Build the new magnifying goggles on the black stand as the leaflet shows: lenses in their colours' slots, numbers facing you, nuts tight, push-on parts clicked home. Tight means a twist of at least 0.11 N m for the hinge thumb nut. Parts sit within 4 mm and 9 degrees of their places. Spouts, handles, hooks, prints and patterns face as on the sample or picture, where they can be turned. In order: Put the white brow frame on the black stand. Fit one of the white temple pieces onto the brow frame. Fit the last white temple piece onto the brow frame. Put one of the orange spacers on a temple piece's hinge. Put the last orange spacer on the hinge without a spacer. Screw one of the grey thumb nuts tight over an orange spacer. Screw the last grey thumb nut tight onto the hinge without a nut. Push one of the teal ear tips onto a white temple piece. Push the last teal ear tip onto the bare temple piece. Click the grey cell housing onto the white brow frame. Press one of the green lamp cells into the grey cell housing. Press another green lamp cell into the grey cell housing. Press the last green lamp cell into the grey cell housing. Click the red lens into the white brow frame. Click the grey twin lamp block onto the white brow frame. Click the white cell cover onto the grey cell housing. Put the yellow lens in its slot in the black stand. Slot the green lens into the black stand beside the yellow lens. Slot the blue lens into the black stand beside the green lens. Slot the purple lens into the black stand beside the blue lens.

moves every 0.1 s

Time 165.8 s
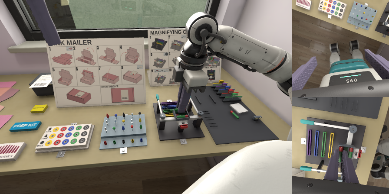C541 R531586332500600501509501400009e600545318 L461511273500600500584500555128e425470213 E467540

hold
R500500500500500500510
R500500500500500500509
hold
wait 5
R500498500
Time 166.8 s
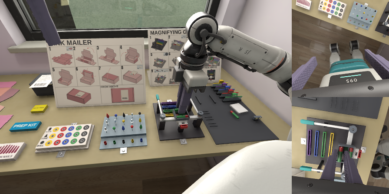C541 R531586332500600501509501400018e600545318 L462511273500600500584500555128e425470213 E467540

R500496500
R500494500
R500494500
R500496500
hold
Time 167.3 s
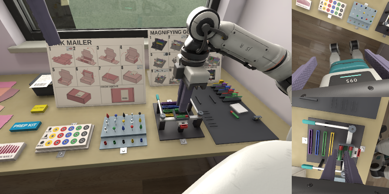C541 R531583332500600501509501400018e599545319 L462511273500600500584500555128e425470213 E467540

hold
R500500500500500500482
hold
hold
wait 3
R500501500
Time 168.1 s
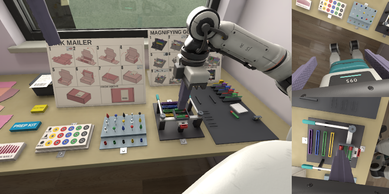C541 R531583332500600501509501400000e599545319 L462511273500600500584500555128e425470213 E467540

R500504500
R500508500
R501510500
R501511499
R501514499499500500500
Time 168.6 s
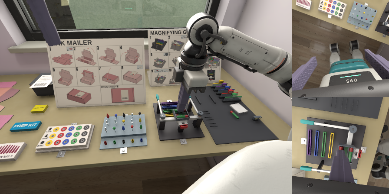C540 R531586332500600501509501400000e600545318 L462511273500600500584500555128e425470213 E467540

R501515499
R502516498
R502519498
R502520498
hold
hold
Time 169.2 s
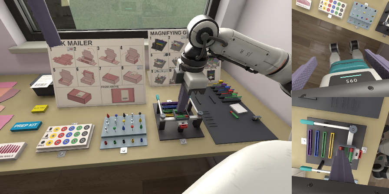C540 R531587333499600502509503400000e601545318 L462511273500600500584500555128e426470213 E467540

R501512499
R501503499
R504491500498503500500
R511481502499507500516
R527483504500517500500
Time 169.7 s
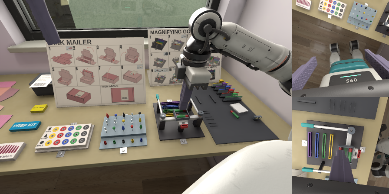C541 R532584332500600500505500400000e601544317 L461511273500600500584500555128e426470213 E467540

R543493507500527500500
R551499508500532500500
R553500508500534500500
R554500508500534500500
R554500509500534500500
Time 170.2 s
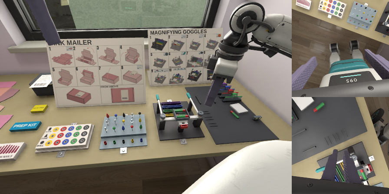C541 R557581336500600500453500412016e620534295 L462511273500600500584500555128e425470213 E467540

R553500509500534499500e517487463
R553501508500533499500e513490466
R552506508500532499500e510490469
R549513508500531499500e507491474
R535526506500522499500
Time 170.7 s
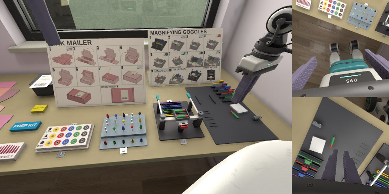C541 R589584341500600500407499462016e626528277 L461511273500600500584500555128e425470213 E467540

R521537503500513499500
R509534501
R502523501501501500500
R499511500
hold
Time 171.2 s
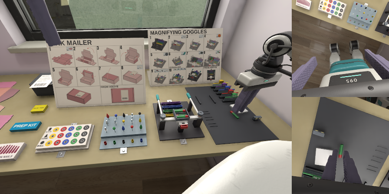C541 R594598342500600500404500474016e627527275 L461511273500600500584500555128e425470213 E467540

R500500500
hold
R500501500
R499506499
R499512499
R500513500
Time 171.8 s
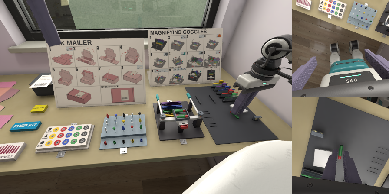C541 R594601342500600500404500474016e627526275 L462511273500600500584500555128e425470213 E467540

R500511500
R500506500
hold
hold
R500500500500500500484
hold
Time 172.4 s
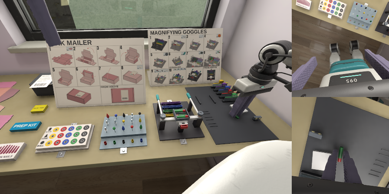C541 R594604342500600500404500473016e627526275 L462511273500600500584500555128e425470213 E467540

hold
hold
hold
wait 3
R500492500
R500482500e501503498
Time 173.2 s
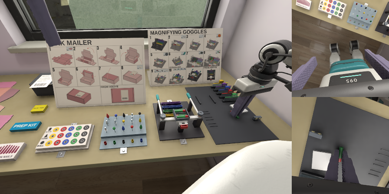C541 R594604342500600500404500473009e627526275 L462511273500600500584500555128e425470213 E467540

R500469500
R497461500500499500500
R486459497500492500500
R474463494500483500500
R461476492499475499500
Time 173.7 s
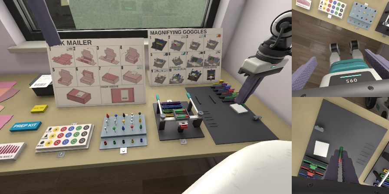C541 R590585341500600501406500465009e627527276 L462511273500600500584500555128e425470213 E467540

R452490490499470500500
R448499489499467500500
R448501489499466500500
R448501489499467501500
R448500489500467501500
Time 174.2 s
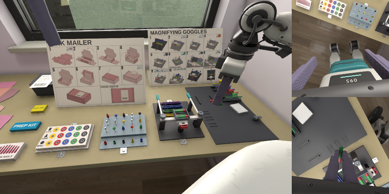C541 R563580335501600500442501419009e620534295 L462511273500600500584500555128e425470213 E467540

R448500489500467501500
R448500490499468500500
R453501491499471500500e463517541
R460502492500475501500
R475507494500483501500
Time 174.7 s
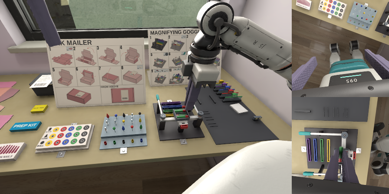C541 R535581329501600500501500400009e602544317 L462511273500600500584500555128e426470213 E467540

R488512497500492500500
R496509499
hold
R500500500500500501500
hold
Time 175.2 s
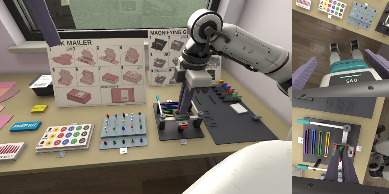C541 R531584329500600500509500400009e600545318 L462511273500600500584500555128e425470213 E467540

hold
hold
R501502500
R501504500
R501504500
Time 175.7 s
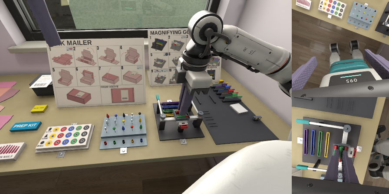C541 R532585329500600500509500400009e601545318 L461511273500600500584500555128e425470213 E467540

R500503500
R500503500
R500503500
R500502500
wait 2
R500501500500500500510
R500501500500500500509
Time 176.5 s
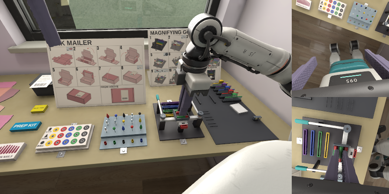C541 R532586329500600500509500400009e601545317 L462511273500600500584500555128e425470213 E467540

hold
hold
hold
hold
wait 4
R500495500
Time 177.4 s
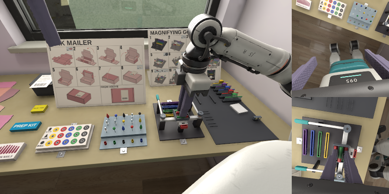C541 R532587329500600500509500400018e601545317 L462511273500600500584500555128e425470213 E467540

R500491500500500500482
R499493500
hold
R500500500
R500501500
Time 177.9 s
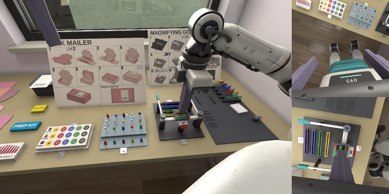C541 R531584329500600500509500400000e600545318 L462511273500600500584500555128e425470213 E467540

R500504500
R500508500
R501510500
R501511499
R501512499
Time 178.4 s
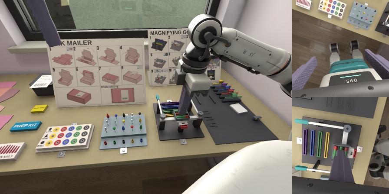C540 R532587329500600501509501400000e601545317 L462511273500600500584500555128e425470213 E467540

R501513499499500499500
R502516499
R502519498
R502520498
hold
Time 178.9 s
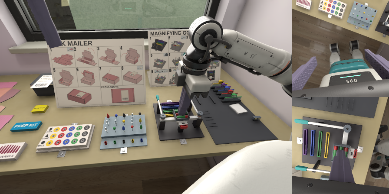C540 R532587329499600502509502400000e602545317 L462512273500600500584500555128e425470213 E467540

hold
R501513499
R501505500
R502494501498501499500
R506484503499504499540
R518483511500512500540
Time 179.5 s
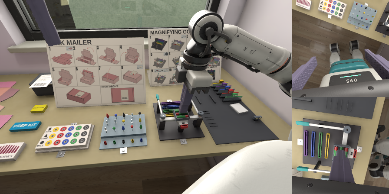C541 R532585329500600500507500400000e601545317 L461511273500600500584500555128e425470213 E467540

R531491520501520500540
R539497524500525500540
R542499526500527500540
R543500526501527500540
R543500526501527500536
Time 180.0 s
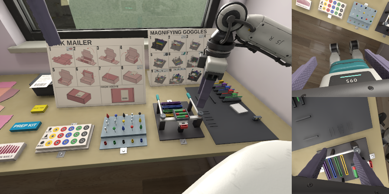C541 R553581342500600500461500408079e614539305 L462511273500600500584500555128e425470213 E467540

R543500526500527499500
R542500526500527499500
R542500526501527499500
R543500526501527500500
R543500526501527500500
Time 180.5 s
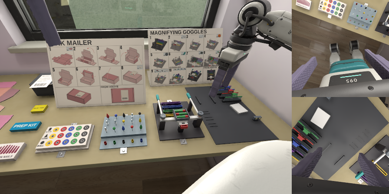C541 R577581356500600500420499439096e618535298 L461511273500600500584500555128e425470213 E467540

R542501526500527499500
R542501526500527499500
R541503526501526499500
R533511522501521499500
R523521516501515499500
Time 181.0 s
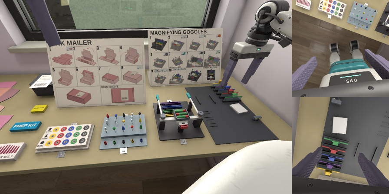C541 R599583370499600499401499484096e617536300 L462511273500600500584500555128e425470213 E467540

R512522508501508499500
R504517503
R500509500
R500503500500500500500
hold
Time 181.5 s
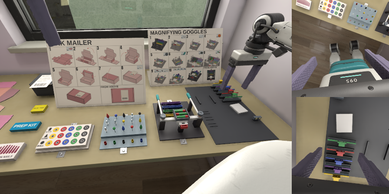C541 R602591372500600500400500491096e617536299 L461511273500600500584500555128e425470213 E467540

hold
R499506500
R499511500
R500514500
R500514500
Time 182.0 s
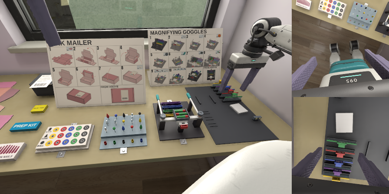C541 R602594372500600500400500491096e618535299 L462511273500600500584500555128e425470213 E467540

R500513500
R500511500e502503499
R500510500
R499508500
R500506500
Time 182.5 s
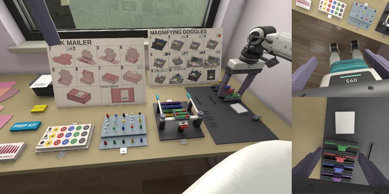C541 R602601372500600500400500491096e618536298 L461511273500600500584500555128e425470213 E467540

R500502500
hold
R500500500500500500460
R500500500500500500460
R500500500500500500460
hold
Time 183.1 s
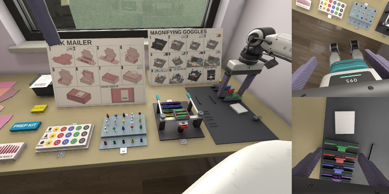C541 R602601372500600500400500491092e618536298 L462511273500600500584500555128e425470213 E467540

hold
R500500500500500500460
R500500500500500500490
R500500500500500500490
R500500500500500500490
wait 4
R500492500
R500483500
R500472500
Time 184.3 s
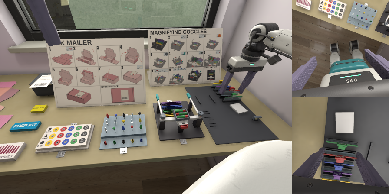C541 R602598372500600500400500491083e618536298 L461511273500600500584500555128e425470213 E467540

R499464499
R494459495
R486459489
R475471480
R466485472
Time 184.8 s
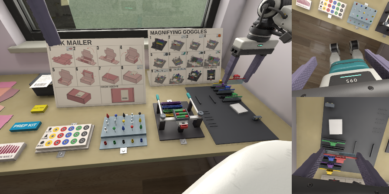C541 R594577365501600501400501491083e618536299 L462511273500600500584500555128e425470213 E467540

R462494468
R460499468
R460501468
R459501467
R459501467
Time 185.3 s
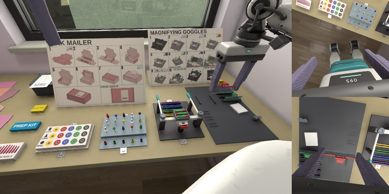C541 R572576348501600501400501491083e620533295 L462511273500600500584500555128e425470213 E467540

R460501468
R460501468
R459501467
R459501467
R459501468
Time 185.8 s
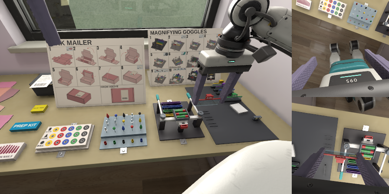C541 R551577330501600501400501491083e616537302 L462511273500600500584500555128e425470213 E467540

R459502468e476513531
R461506469e474511530
R467517473e479509522
R475528479
R485530488
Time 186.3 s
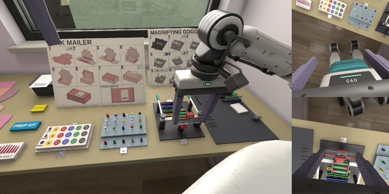C541 R533585316501600500400501491083e604543315 L461511273500600500584500555128e426470213 E467540

R494528495
R499522499
R500516500
R500508500
R500503500
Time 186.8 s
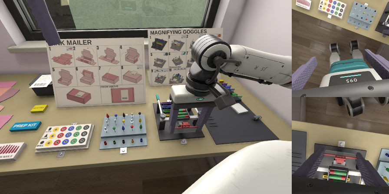C541 R533594315500600500400500491083e606545313 L462511273500600500584500555128e425470213 E467540

hold
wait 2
R500501500
R500503500
R500504500501499500500
R500504500
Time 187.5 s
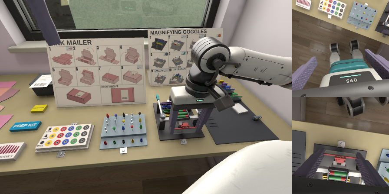C541 R533595316500600501400500491083e606545313 L461511273500600500584500555128e425470213 E467540

R500505500500500500500
R500505500
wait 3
R500500500500500500510
R500500500500500500509
hold
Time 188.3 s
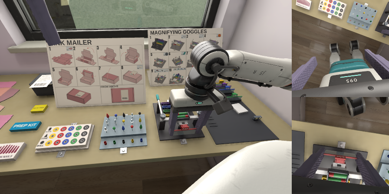C541 R533597316500600501400500491083e606545313 L461511273500600500584500555128e425470213 E467540

hold
hold
hold
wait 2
R500495500
R500489500500500500460
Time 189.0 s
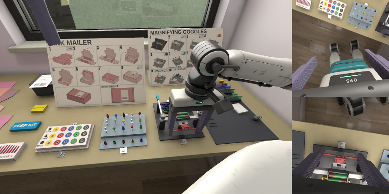C541 R533596315500600500400500491092e606545313 L462511273500600500584500555128e425470213 E467540

R500483501500500500460
R500481502500500500460
R499486505
R499493507500500499460
R499498505500500499460
